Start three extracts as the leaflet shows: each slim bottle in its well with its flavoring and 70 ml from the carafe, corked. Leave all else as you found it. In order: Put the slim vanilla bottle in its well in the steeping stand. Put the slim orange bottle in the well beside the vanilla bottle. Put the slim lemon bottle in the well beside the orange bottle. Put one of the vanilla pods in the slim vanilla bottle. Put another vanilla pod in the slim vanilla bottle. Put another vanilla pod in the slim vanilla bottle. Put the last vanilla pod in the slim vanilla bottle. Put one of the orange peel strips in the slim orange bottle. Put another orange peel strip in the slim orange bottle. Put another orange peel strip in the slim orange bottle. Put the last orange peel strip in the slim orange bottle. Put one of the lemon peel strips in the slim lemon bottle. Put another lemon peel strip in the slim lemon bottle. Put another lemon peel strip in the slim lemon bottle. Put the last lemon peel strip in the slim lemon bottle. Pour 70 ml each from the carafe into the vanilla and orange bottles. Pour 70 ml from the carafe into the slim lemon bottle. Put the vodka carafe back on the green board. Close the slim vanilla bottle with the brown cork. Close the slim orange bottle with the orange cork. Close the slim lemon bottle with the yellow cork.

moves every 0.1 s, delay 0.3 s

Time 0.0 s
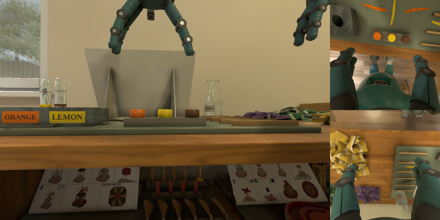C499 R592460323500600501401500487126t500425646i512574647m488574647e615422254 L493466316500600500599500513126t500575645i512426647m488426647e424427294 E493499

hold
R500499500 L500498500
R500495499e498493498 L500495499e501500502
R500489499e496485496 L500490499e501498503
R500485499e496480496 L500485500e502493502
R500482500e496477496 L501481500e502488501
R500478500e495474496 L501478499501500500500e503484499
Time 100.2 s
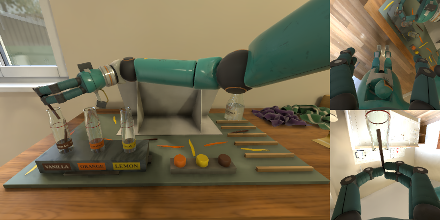C521 R425525323420521445557500418000t500490629i512506630m488506630e540511324 L443468285500600500570500572126t500575645i512426647m488426647e419436219 E454521

Rt500497500i500502500m500502500
Rt500496500i500504500m500504500
Rt500492500i500510500m500510500
Rt500495500
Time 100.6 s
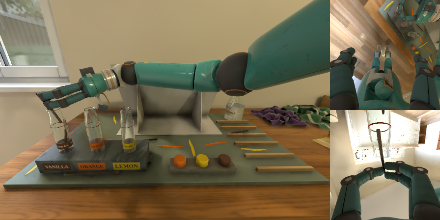C521 R425527323419521445557500418001t500489629i512507630m488506630e540512324 L443468285500600500570500572126t500575645i512426647m488426647e419435219 E454521

Rm500507500
Rt500499500
hold
hold
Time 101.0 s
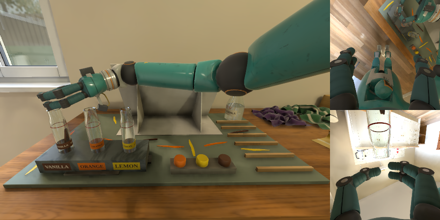C521 R425527323419521445557500418016t500483629i512516630m488516630e540512324 L443468285500600500570500572126t500575645i512426647m488426647e419435219 E454521

hold
R503497502t500496500i500504500m500504500
R506492504501500499500t500488500i500513500m500512500
R511484507502499496500t500483505i500520508m500520508
R516477510503499495500t500481512i500524516m500524516
R520472512504500494500t500477514i500526514m500526514
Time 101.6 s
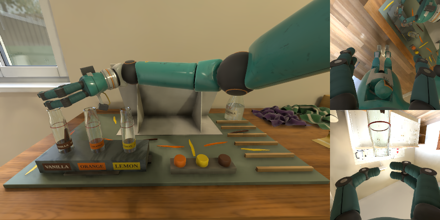C521 R426525324420522445557500418026t500478629i512521630m488521630e541510324 L443468285500600500570500572126t500575645i512426647m488426647e419436219 E454521

R523469514505500492500t500475510i500523507m500523507
R525466515506500491500t500481505i500515502
R525468513506500490500
R526470513507500489500
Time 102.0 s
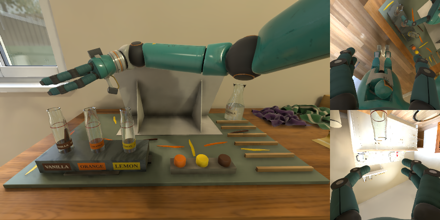C521 R436512330423534447557500418092t500446645i512555646m488555647e548499330 L443468285500600500570500572126t500575645i512426647m488426647e419436219 E454521

R526472512508500489500
R525474511509500489500
R524478510509501488500
R523483508509501488500
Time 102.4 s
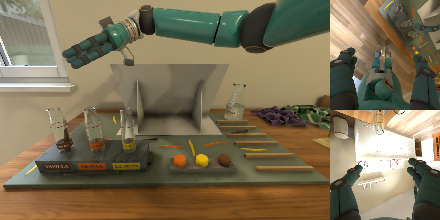C521 R446500335428549451556499417103t500439646i512560647m488559646e555484333 L443468285500600500569500572126t500575645i512426647m488426647e419436219 E454521

R522488506509501488500
R521493504509501487500
R520499503509501487500
R520507501508500487500
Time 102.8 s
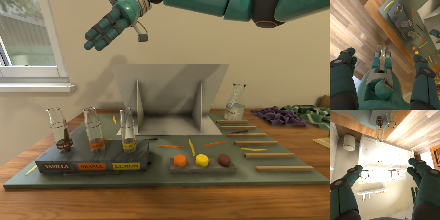C521 R457493339438567460555500416103t500439646i512560647m488559646e559472333 L443468285500600500570500572126t500575645i512426647m488426647e419436219 E454521

R520514500507499487500
R520521499507499487500
R520527499506499487500
R521532499505498486500
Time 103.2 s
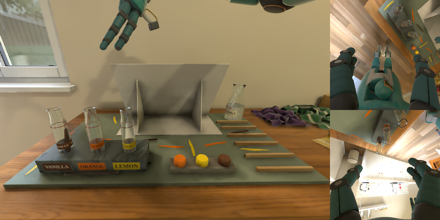C521 R466496340453582469555500416103t500439646i512560647m488559646e561467333 L443468285500600500570500572126t500575645i512426647m488426647e419436219 E454521

R521534499505498486500
R520536499505498486500
R519537499504498486500
R518538499504498487500
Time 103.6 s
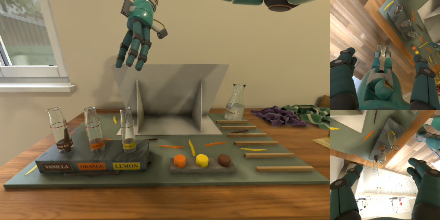C521 R476510339471593475556495417103t500439646i512560647m488559646e563467333 L443468285500600500570500572126t500575645i512426647m488426647e419436219 E454521

R517538500504498488500
R516539501504499488500
R514540500504499489500
R512541500503499491500
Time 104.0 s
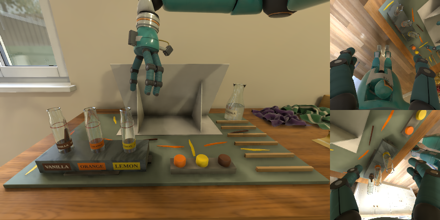C521 R484526339491598480557489419103t500439646i512560647m488559646e562471333 L443468285500600500570500572126t500575645i512426647m488426647e419435219 E454521

R510540500503499493500
R507537500502499495500
R505532500501500497500
R503523500501500498500
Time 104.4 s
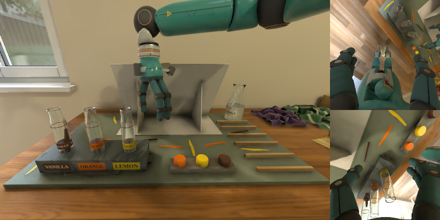C521 R490544339505599485556485419103t500439646i512560647m488559646e560477333 L443468285500600500570500572126t500575645i512426647m488426647e419435219 E454521

R502514500
R500506500
hold
hold
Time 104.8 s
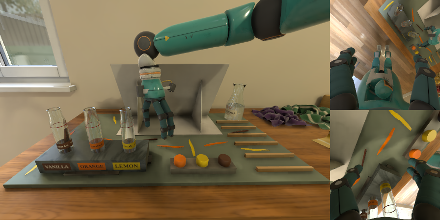C521 R492554339509599486556484419103t500439646i512560647m488559646e559482333 L443468285500600500570500572126t500575645i512426647m488426647e419435219 E454521

R500503500
R500507500
R500513500501500499500
R500517500
R500517500
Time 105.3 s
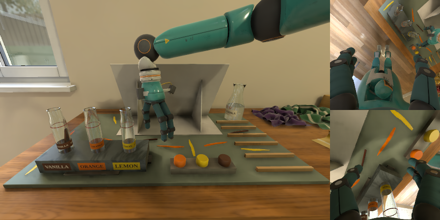C521 R492556339508599486556484419103t500439646i512560647m488559646e558483333 L443468285500600500570500572126t500575645i512426647m488426647e419435219 E454521

R500515500
R500511500e498502500
R500507500
hold
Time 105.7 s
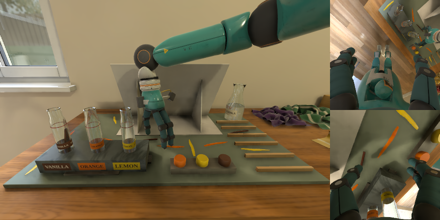C521 R492563339509599487556484419103t500439646i512560647m488559646e557486333 L443468285500600500570500572126t500575645i512426647m488426647e419435219 E454521

hold
hold
R500501500
R500502500
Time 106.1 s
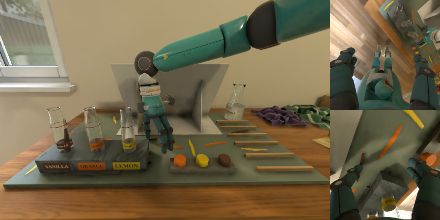C521 R492565339509599487556484419103t500439646i512560647m488559646e556486333 L443468285500600500570500572126t500575645i512426647m488426647e419435219 E454521

R500502500
R500502500
hold
R500502500
hold
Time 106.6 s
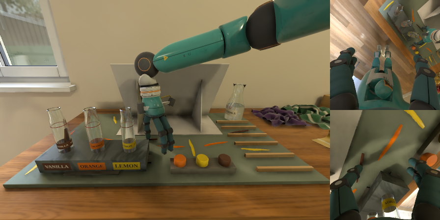C521 R492566339509599487556484419103t500439646i512560647m488559646e556486333 L443468285500600500570500572126t500575645i512426647m488426647e419435219 E454521

R500502500
R502502500
R505501501
R509501502
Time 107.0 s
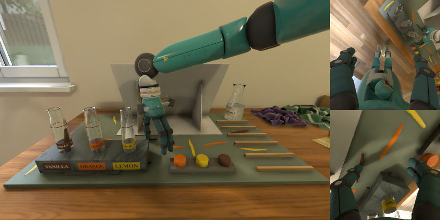C521 R492566339509599488556485419103t500439646i512560647m488559646e556487333 L443468285500600500570500572126t500575645i512426647m488426647e419435219 E454521

R512502502
R514502502
R516501503t500501500
R516501503
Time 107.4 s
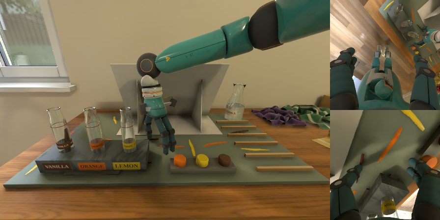C521 R494566340509599488556485419103t500439645i512560647m488559646e559486333 L443468285500600500570500572126t500575645i512426647m488426647e419436219 E454521

R516502503
R513502502
R510501502
R507501501
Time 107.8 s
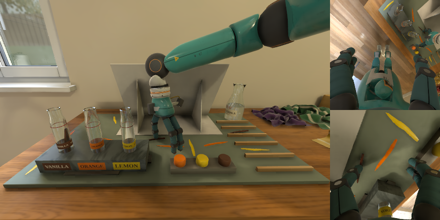C521 R501567341509599488556485419102t500440645i512560647m488559646e565484332 L443468285500600500570500572126t500575645i512426647m488426647e419435219 E454521

hold
hold
R501502500
hold
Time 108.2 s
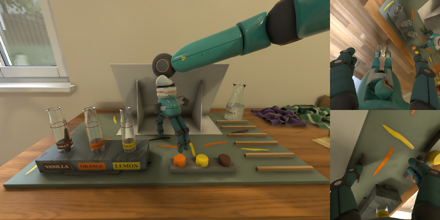C521 R504567342509599488556485419103t500440645i512560647m488559646e567484332 L443468285500600500570500572126t500575645i512426647m488426647e419435219 E454521

R500499500500500500500
R500496500
R500491501499501499500
R500486501
R500485500499500500500
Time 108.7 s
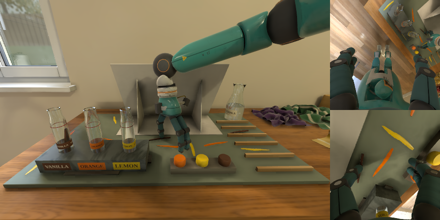C521 R504566342508599488556486419102t500440645i512560647m488559646e568483332 L443468285500600500570500572126t500575645i512426647m488426647e419436219 E454521

R500488499
R500493500
hold
hold
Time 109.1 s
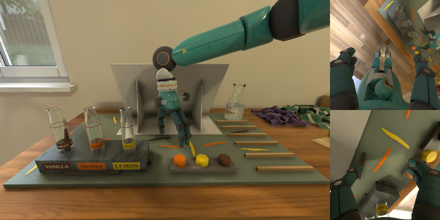C521 R504561341509599487556484419102t500440645i512560647m488559646e568481332 L443468285500600500570500572126t500575645i512426647m488426647e419435219 E454521

hold
R500499500t500508500i500492500m500491500
R499499501500501500500t500512500i500488500m500487500
R498499501501502500500i500488500m500487500
R498499501501502500500t500506500i500488496m500487494
